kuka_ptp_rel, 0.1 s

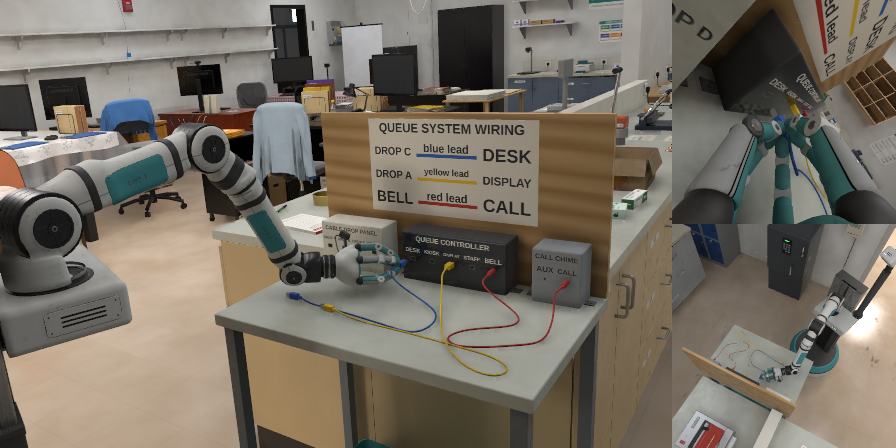R joints -13 71 80 48 -66 69, 840 4 924, 87 -50 -6, -50 -87 1, 7, tips 0 -10 145, 12 -4 146, 9 9 145, -9 9 145, -12 -4 146. Torso joints 736. Base. Camera -87 -1171 1467, 52 81 -28, 82 -56 -7

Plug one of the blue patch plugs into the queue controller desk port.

PTP_REL {A1 0.07, A2 1.24, A3 -1.90, A4 -0.25, A5 -0.09, A6 0.36}
GRIP(0.0)
